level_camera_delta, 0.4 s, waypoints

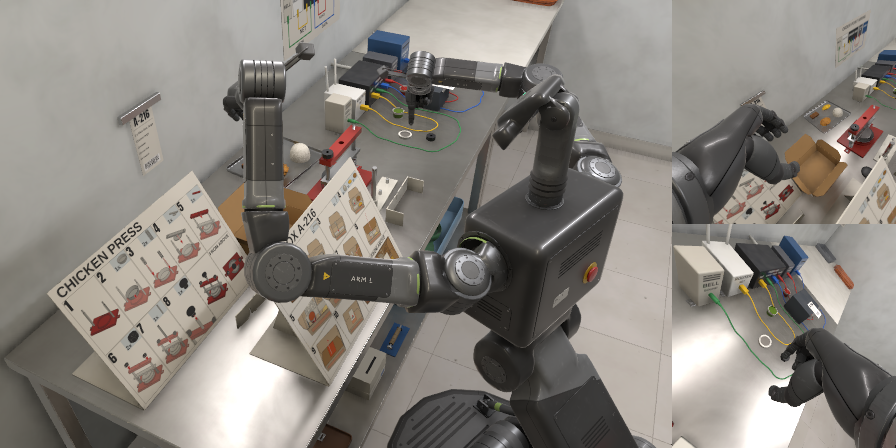R 224 881 1548, 0 100 -1, 17 1 99, 32, tips 15 14 125, 15 79 125, 6 44 74, -10 40 66, -22 39 60. L -140 589 1027, 18 91 37, 65 17 -74, 50, tips 15 -14 124, 21 -79 126, 4 -79 125, -12 -80 122, -28 -81 109. Base. Camera 1031, 0 64 77, 100 0 0

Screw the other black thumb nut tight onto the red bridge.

R576595591500502500501t500500500i499501500m500500500l500500500 L500500501500500500499t500500500i500500500m500500500r500500500l500500500 B500500500
